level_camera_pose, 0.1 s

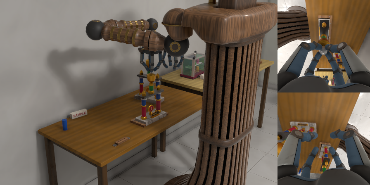R 242 695 2365, 0 100 0, 23 0 -97, 64, tips 0 -42 179, 43 0 179, 0 42 179, -43 0 179. L 76 635 2086, 0 100 -1, -100 0 -7, 21, tips 0 19 178, 21 0 177, 0 -22 178, -20 0 178. Base. Camera 1713, 0 36 93, 100 1 0
R560674841500600500523500403064t500500500i500500500m500500500r500500500 L519659772500600499400500493021t500500500i500500500m500500500r500500500 B500500500

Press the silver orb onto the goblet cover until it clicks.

L519660772500600499400500493006t501472481i463500474m500539472r538501473
